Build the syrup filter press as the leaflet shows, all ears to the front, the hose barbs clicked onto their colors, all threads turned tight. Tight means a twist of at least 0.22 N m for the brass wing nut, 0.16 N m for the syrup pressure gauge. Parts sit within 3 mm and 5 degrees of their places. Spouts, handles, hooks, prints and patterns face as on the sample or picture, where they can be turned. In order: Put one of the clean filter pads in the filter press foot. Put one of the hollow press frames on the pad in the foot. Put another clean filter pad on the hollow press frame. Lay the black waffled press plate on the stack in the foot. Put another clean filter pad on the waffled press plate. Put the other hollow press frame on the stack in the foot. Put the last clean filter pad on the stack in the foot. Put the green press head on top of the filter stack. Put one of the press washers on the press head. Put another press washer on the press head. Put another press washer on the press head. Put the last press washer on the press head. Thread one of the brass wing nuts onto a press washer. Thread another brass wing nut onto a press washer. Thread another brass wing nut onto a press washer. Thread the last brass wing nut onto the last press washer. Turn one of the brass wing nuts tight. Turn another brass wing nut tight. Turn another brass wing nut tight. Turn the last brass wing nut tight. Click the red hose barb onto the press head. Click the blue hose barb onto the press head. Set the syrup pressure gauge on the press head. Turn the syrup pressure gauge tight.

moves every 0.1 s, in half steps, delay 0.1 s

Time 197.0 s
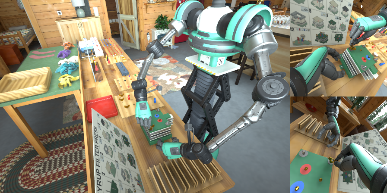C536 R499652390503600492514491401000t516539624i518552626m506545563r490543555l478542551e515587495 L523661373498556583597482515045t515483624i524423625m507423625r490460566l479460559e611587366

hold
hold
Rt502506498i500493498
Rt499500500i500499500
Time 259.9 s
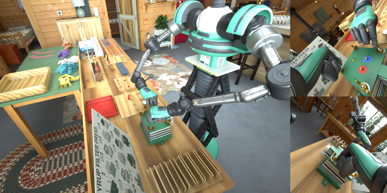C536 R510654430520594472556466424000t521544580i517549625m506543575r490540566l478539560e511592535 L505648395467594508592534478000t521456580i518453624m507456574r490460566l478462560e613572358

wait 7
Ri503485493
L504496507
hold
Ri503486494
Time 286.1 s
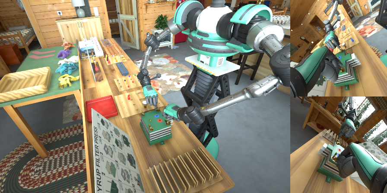C536 R511654432511594467532466412000t521544580i517547624m506543575r490540566l478539560e512590546 L530648401483594529550534420000t521456580i518453624m507456574r490460566l478462560e610556355

L505496503500500502500
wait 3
Ri501491496
hold
L508496507
Ri501492497
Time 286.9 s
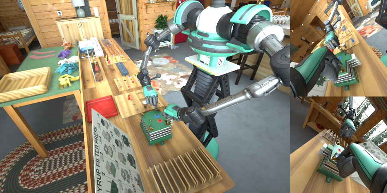C536 R511654432511594467532466412000t521544580i517548624m506543575r490540566l478539560e512590546 L530648401482594529549534420000t521456580i518453624m507456574r490460566l478462560e611557355

hold
hold
Ri501492497 L506508507
L510522506
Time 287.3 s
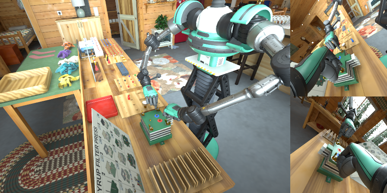C536 R511654432511594467532466412000t521544580i517548625m506543575r490540566l478539560e512590546 L531648401482594529549534420000t521456580i518453624m507456574r490460566l478462560e610557355

Ri501491496 L509526502
L507524496
L507514494
Ri501491497 L507506492
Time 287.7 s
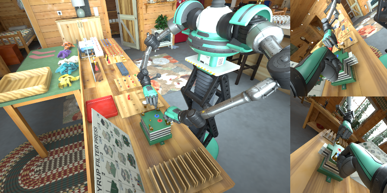C536 R511655432511594468532466412000t521544580i517548624m506543575r490540566l478539560e512590546 L532654401482594529549534420000t521456580i518453624m507456574r490460566l478462560e609560355

Ri501492497 L503500493
Ri501491497 L501498494
Ri502489496 L499496494
L496496493
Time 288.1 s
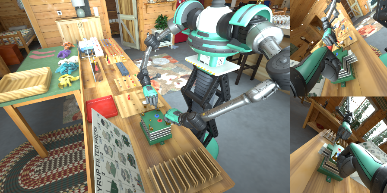C536 R511654432511594467532466412000t521544580i517549625m506543575r490540566l478539560e512590546 L532654399482594529549534420000t521456580i518453624m507456574r490460566l478462560e609560356

L494498493500506500500
L494498493500510500500
L497496497498508500500i499500500
hold
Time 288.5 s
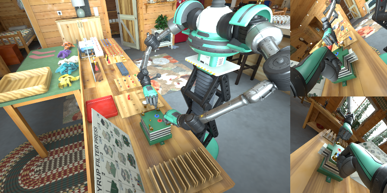C536 R511654432511594467532466412000t521544580i517548625m506543575r490540566l478539560e512590546 L531654397484594531546535418000t521456580i518452625m507456574r490460566l478462560e606561356

Ri502489496
hold
hold
L490496494498520500500
L486496491498540500500
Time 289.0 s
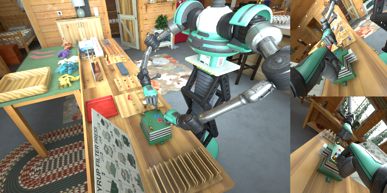C536 R511654432511594467532466412000t521544580i517548625m506543575r490540566l478539560e512590546 L531654397486594531540534415000t521456580i517452625m507456574r490460566l478462560e604561356

L484496491498540502500
L482496492498528502500
L480496492498522502500
L480496492498520502500
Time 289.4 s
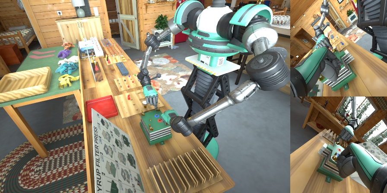C536 R511654432511594467532466412000t521544580i517548625m506543575r490540566l478539560e512590546 L530654397495594534518535408000t521456580i517451625m507456574r490460566l478462560e594563360

L480496492498512502500
hold
Li500502499
hold
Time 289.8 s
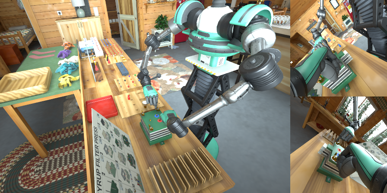C536 R511654432511594467532466412000t521544580i517548625m506543575r490540566l478539560e512590546 L530654396497594535512535407000t521456580i517451625m507456574r490460566l478462560e591563361

hold
R509502504 L496492501i499500500
R502498500 L508486507
R498484500e489488498 L508464507i499501500
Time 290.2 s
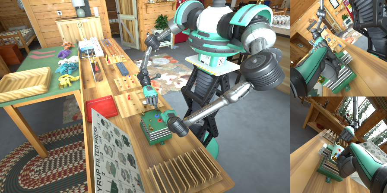C536 R511654431512594468533466412000t521544580i518544623m506543575r490540566l478539560e512590545 L530653397496594534512535407000t521456580i517450625m507456574r490460566l478462560e593562360

R498470502500500500500i501492496 L504448501502496498500i500502499e518464488
R500462502502502502500 L499458486505484487500i500502499
R503462503504504501500i499496498 L494480471513470475500
R502474508513512503500i496504501 L490494463517462467500
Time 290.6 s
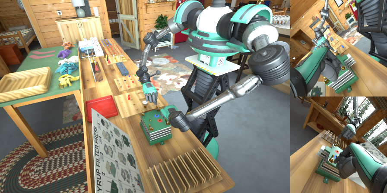C536 R510647432511594469532467411000t520542581i522540622m506543575r490540566l478539560e509586546 L530645394501592538527537411000t521456580i518455624m507456574r490460566l478462560e596558358

R501486512521518504500 L487500460517458466500
R501492514524524505500i498505502 L485500460517458466500i500498501e504524501
R500496516526528505500i500502501 L487502462517458466500
R493498516521532504500i499502501 L490508465517456466500
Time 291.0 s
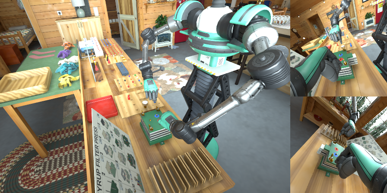C536 R510645436504599484517484403000t521543581i518545624m506543575r490540566l478539560e505578547 L528645386510585552562535430000t521456580i518454624m507456574r490460566l478462560e596562358

R483498516517534502500i499502501 L491516469517456466500i500498500
R475500516513536501500 L492524475517456467500
R466502514510538500500i500502501 L493530479515456468500
R464504514506540499500 L493532479515456466500i499498501
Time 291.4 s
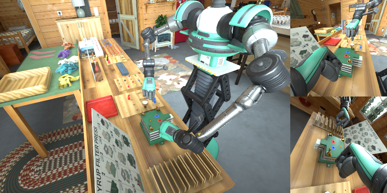C536 R505645439500600494490494401000t521544580i517547624m506543575r490540566l478539560e506579549 L526649381511574566588523459000t521456580i518454624m507456574r490460566l478462560e597566359

R464504514506540499500i500501500 L493532479515456466500i499498501
R466504514506538499500 L494532481515456466500
R468504511504534501500 L494530481515458466500
R472504510504530501500i499502501 L496530480515460468500
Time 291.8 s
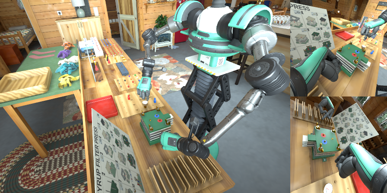C536 R497646442500600498463498407000t521544580i518546624m506543575r490540566l478539560e508582550 L524656377506563577600501492000t521456580i517453624m507456574r490460566l478462560e598569360

R477502509504526499500i500502501 L496528482514462472500
R483502508502520500500 L495520489510470479500
R487502505502514502500i500501500 L498514492507480484500
L499506496502490491500
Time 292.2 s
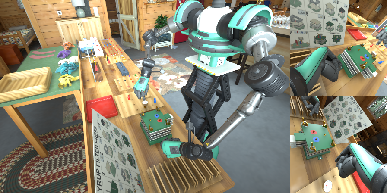C536 R493647444500600500449500414000t521544580i518547624m506543575r490540566l478539560e508583549 L523661374498556583598483514000t521456580i517453624m507456574r490460566l478462560e598570360

hold
hold
R500498500i500502501
hold
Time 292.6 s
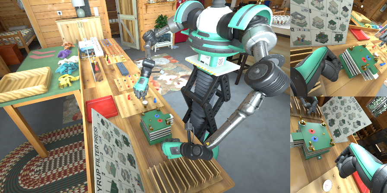C536 R493647444500600500448500414000t521544580i518546624m506543575r490540566l478539560e508583549 L523661374498556583597482515000t521456580i517453624m507456574r490460566l478462560e598570360

hold
Ri499501500
hold
hold
hold
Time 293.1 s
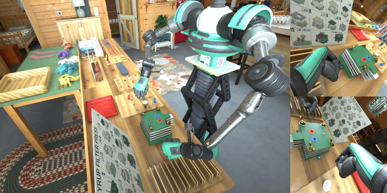C536 R493647444500600500448500414000t521544580i518546624m506543575r490540566l478539560e508583549 L523661374498556583597482515000t521456580i517453624m507456574r490460566l478462560e598570360

L500500498
Ri500502501 L497502497
hold
hold
hold
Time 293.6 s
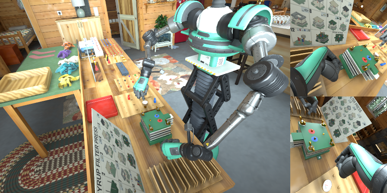C536 R493647444500600500448500414000t521544580i518547624m506543575r490540566l478539560e508583549 L523661373498556583597482515000t521456580i517453624m507456574r490460566l478462560e598570360

Rt500500501i499502501
Rt500500513i499514504m500500508
Rt497486535i501534505m499510530
Rt495459542i502547501m499538546
Rt495447528i506539498m500560539l501500500
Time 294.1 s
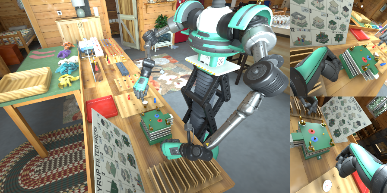C536 R493647444500600500448500414005t519538606i517571629m505547596r490540566l478539560e508583549 L523661373498556583597482515000t521456580i517453624m507456574r490460566l478462560e598570360

Ri506526495m501549519
Rt499479498m501529503
hold
hold
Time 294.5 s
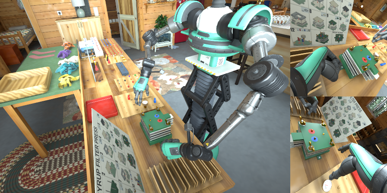C536 R493647444500600500448500414096t515490624i523603625m506604626r490540566l478539560e508583549 L523661373498556583597482515000t521456580i517453624m507456574r490460566l478462560e598570360

hold
R486502521500506500500t500508501i500496500m500496500
R471506547500510498500t500514501i500490500m500490500
R456516571500514498500t500515501i500490500m500488500
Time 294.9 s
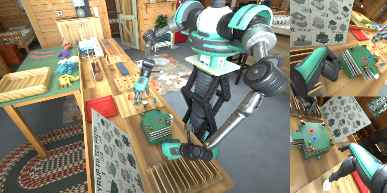C536 R491647447500600500446500416094t515493624i523600626m506604625r490540566l478539560e509582553 L523661373498556583597482515000t521456580i517453624m507456574r490460566l478462560e598570360

R446526588500518500500t500512500i500493499m500488500
R440534597500522500500t500513500i500493499m500488500
R438536600500522500500t500514500i500489500m500488500e520474553
R438536600500522500500t500513500i500489500m500488500
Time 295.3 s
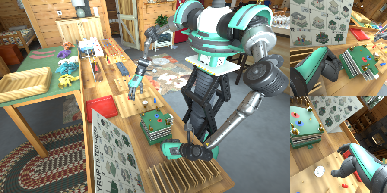C536 R479654466501600500435501424063t515510624i523588625m506588625r490540566l478539560e514578565 L523661373498556583597482515000t521456580i517453624m507456574r490460566l478462560e598570360

R438536598500522500500t500510500i500488500m500488500
R441536595500522500500t500509500i500488500m500488500
R444532590500520502500t500507500i500488500m500489500
R456526571500514502500t501511497i500494499m500494498r500500499l500501499
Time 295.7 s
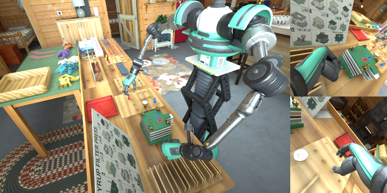C536 R466661487501600500423501436034t515523625i523573626m506572626r490540566l478539560e518575572 L523661373498556583597482515000t521456580i517453624m507456574r490460566l478462560e598570360

R470518548500510500500t500499500i500498500m500498500r500500501l501500500
R485508526500506500500t500505499i500496499m500496499r501500500
R495502507t502522493i499486497m500487496r500500498l501500498
Rt500501500i500499500m500499500r500499500l500501500
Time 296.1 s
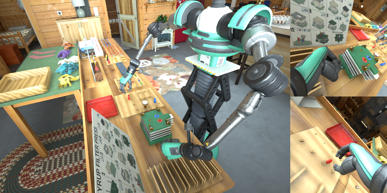C536 R460665496500600500419500441022t516530623i523566625m506566624r490540566l479539559e519574573 L523661373498556583597482515000t521456580i517453624m507456574r490460566l478462560e598570360

Rt499492502r500500501l500500501
Ri501507502
hold
hold
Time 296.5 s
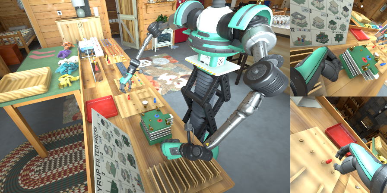C536 R460665496500600500419500441024t515528624i524567625m506566625r490540566l479539560e519574573 L523661373498556583597482515000t521456580i517453624m507456574r490460566l478462560e598570360

hold
R506514490
R510530481
R509540484
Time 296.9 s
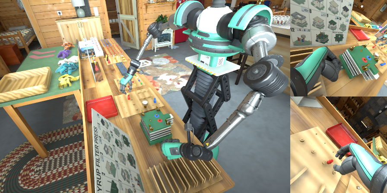C536 R461668494500600500419500441025t515526624i524567626m506567625r490540566l479539560e518576572 L523661373498556583597482515000t521456580i517453624m507456574r490460566l478462560e598570360

R504540491
R502530498
R500518500
R500508500
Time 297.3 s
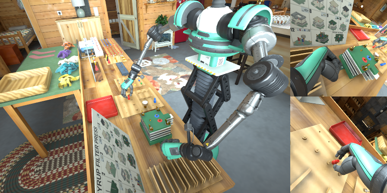C536 R462675493501600500419500441025t515526624i524567626m506567625r490540566l479539560e518581569 L523661373498556583597482515000t521456580i517453624m507456574r490460566l478462560e598570360

R500502500
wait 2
Rt500505500i500494500m500496501
hold
Rt500505500i500494500m500495500
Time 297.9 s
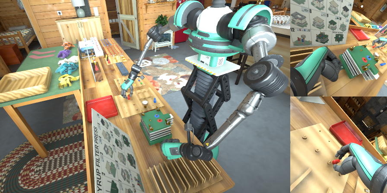C536 R462675493500600500419500441021t515529624i524564626m506565626r490540566l479539560e518581569 L523661373498556583597482515000t521456580i517453624m507456574r490460566l478462560e598570360

Rt500504500i500494500m500494500
Rt500504500i500494500m500494500
Rt500504500i500494500m500495500
Rt500504500i500493500m500494500
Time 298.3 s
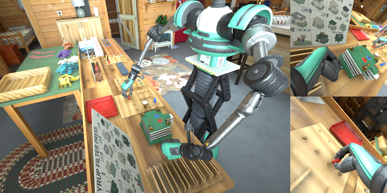C536 R462675493500600500419500441009t515534624i524557626m506558626r490540566l479539560e518581569 L523661373498556583597482515000t521456580i517453624m507456574r490460566l478462560e598570360

Rt500499500m500494500
Rt500505498i499497498m500497498r500500499l500500499
Rt501512496i498497497m500497496r500500497l500500498
Rt502517494i498496497m500496496l501500497
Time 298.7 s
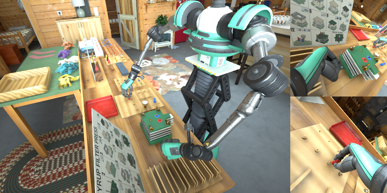C536 R462675493500600500419500441006t515533625i524553626m506555626r490540566l479539559e518581569 L523661373498556583597482515000t521456580i517453624m507456574r490460566l478462560e598570360

Rt502514496m500494497r500500497
Rt502512497i499493498m500492497r500500497l501501497
Rt502511497m499492496
Rr500500497l500500498
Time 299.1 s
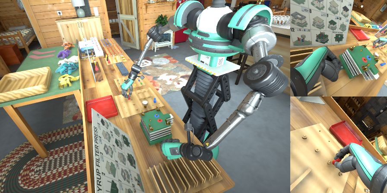C536 R462675493500600500419500441005t515536624i524555626m507557626r491540562l479539556e518581569 L523661373498556583597482515000t521456580i517453624m507456574r490460566l478462560e598570360

Rr500500497l500500498
hold
R500488500m500492496r499501497l500501498
R500464500
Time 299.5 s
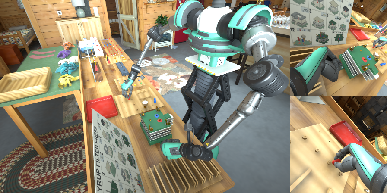C536 R462675493500600500419500441004t515536624i524554626m505557626r491540559l479540553e518580569 L523661373498556583597482515000t521456580i517453624m507456574r490460566l478462560e598570360

R505442495e496468517
R511430485r500501499l500501499e496466517
R526432461500502502500e495482505
R544448431501504504500
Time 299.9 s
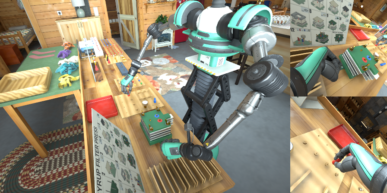C536 R463662491500600500419500441004t515536624i524553626m506557626r490541557l478541552e518575572 L523661373498556583597482515000t521456580i517453624m507456574r490460566l478462560e598570360

R556462412501504504500r500501499l500501499
R561470405502504502500 L500500500
R560470403502504502500
R560470403501504504500
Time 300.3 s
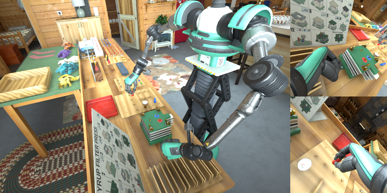C536 R476654472498600501417498444004t515536624i524553626m506557626r490542556l478542551e515582563 L523661373498556583597482515000t521456580i517453624m507456574r490460566l478462560e598570360

R561470405501506504500e482538428
R561470405501506504500e482534418
R561470405501504504500
R561472405501504504500
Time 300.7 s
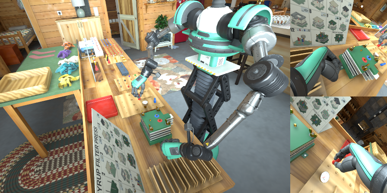C536 R489647451494600501415496447004t515536624i524553626m506557626r490542556l478542551e512590546 L523661373498556583597482515000t521456580i517453624m507456574r490460566l478462560e598570360

R561476405501504504500
R561482405e505524394
R559490407500502502500e510518395
R558496409500504502500e520516395
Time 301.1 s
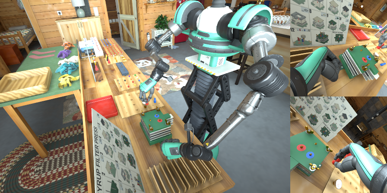C536 R502643430492600502414494450004t515536624i524553626m506557626r490542556l478542551e513596524 L523661373498556583597482515000t521456580i517453624m507456574r490460566l478462560e598570360

R556502412e528512402
R551502417500502502500e531506409
R541510436e530504430
R528520459
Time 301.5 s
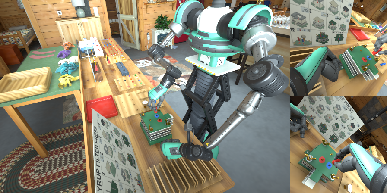C536 R514643411491600503413494452004t515536624i524553626m506557626r490542556l478542551e520598504 L523661373498556583597482515000t521456580i517453624m507456574r490460566l478462560e598570360

R514522479
R505512493
hold
hold
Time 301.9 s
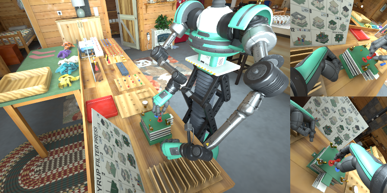C536 R516647407491600503413494452004t515536624i524553626m506557626r490542556l478542551e522598501 L523661373498556583597482515000t521456580i517453624m507456574r490460566l478462560e598570360

hold
Rt503511496m500491495r500501500
hold
hold
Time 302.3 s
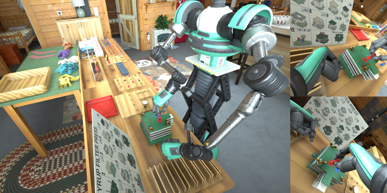C536 R516647407491600503413494452004t515536624i525554626m506557626r490543556l478542551e522598502 L523661373498556583597482515000t521456580i517453624m507456574r490460566l478462560e598570360

hold
hold
R502504500497500503500
R502508500495500505500
R502510500495500503500
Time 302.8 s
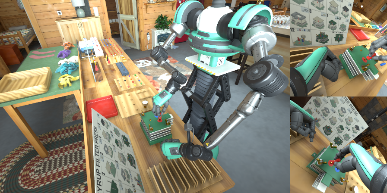C536 R517647407490600501413492452004t515536624i525554626m506557626r490543556l478542551e522599502 L523661373498556583597482515000t521456580i517453624m507456574r490460566l478462560e598570360

R500510500
R500510500
R500508500
R500510500
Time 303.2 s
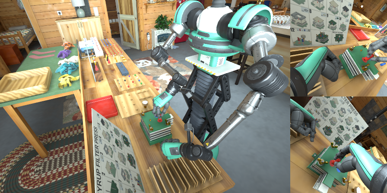C536 R516650407489599499413490452004t515536624i525554626m506557626r490543556l478542551e523600503 L523661373498556583597482515000t521456580i517453624m507456574r490460566l478462560e598570360

R500512500
R500508500
hold
hold
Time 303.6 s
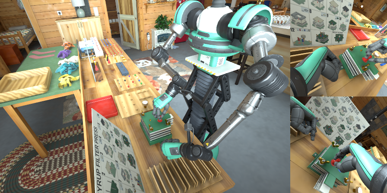C536 R516651407489599499413490452004t515536624i525554626m506557626r490543556l478542551e523600503 L523661373498556583597482515000t521456580i517453624m507456574r490460566l478462560e598570360

R500506500t503516494i497491496m499489494
R500510500t503518494m499488494
R500514502
R500518502
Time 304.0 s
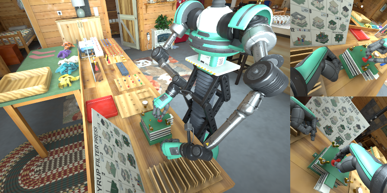C536 R516652407489599499413490452003t515536624i524553625m505556625r490543556l478542551e523600503 L523661374498556583597482515000t521456580i517453624m507456574r490460566l478462560e598570360

R500524502
R498526502
R498526502t502518493m501490495
hold
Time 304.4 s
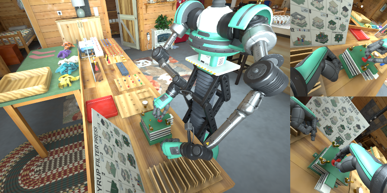C536 R517652407489599498413489452003t515537624i524552625m505557625r490543556l478542551e524601503 L523661374498556583597482515000t521456580i517453624m507456574r490460566l478462560e598570360

Rt502516494i498493497m500491496
hold
R498526500502500500500
Rt502511497i499495498m500493497r499500501l501499501
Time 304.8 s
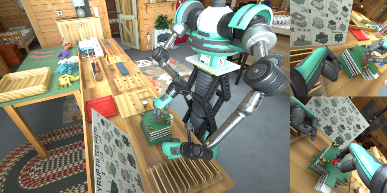C536 R517652407488599498413489452003t514537623i524552625m505557625r490543556l478542551e524601503 L523661374498556583597482515000t521456580i517453624m507456574r490460566l478462560e598570360

R498524502t502505499i499498499m501495498r500499502l501499502
Rr500499503l501499503
R498518502
R498510502m500495498r500499503l500499502
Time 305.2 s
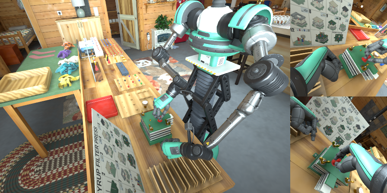C536 R517652407488599498413489452004t514536623i523553625m506558626r490542559l479541553e524601503 L523661374498556583597482515000t521456580i517453624m507456574r490460566l478462560e598570360

R498502500
R498496500
R498496502
Rt502507498l501500501
